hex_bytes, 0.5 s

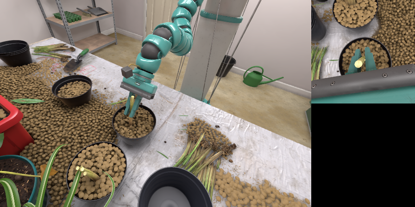R -57 388 322, -30 80 -52, -90 -6 42, 11. Camera 546, 6 72 69, 100 -9 0

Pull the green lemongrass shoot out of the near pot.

800800800800800800ECC
